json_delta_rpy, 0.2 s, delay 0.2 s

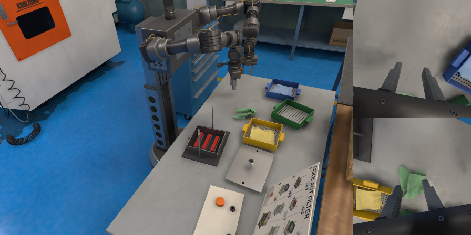R 475 -58 215, -1 0 -100, -55 84 0, 39. L 474 224 148, 0 0 -100, 96 28 0, 40. Base. Camera 874 -1262 1041, -43 63 -64, 86 50 -9

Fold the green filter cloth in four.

{"right": {"position": {"x": 4.8, "y": 13.8, "z": -29.3}, "rotation": {"roll": -0.1, "pitch": 0.1, "yaw": -6.9}}}
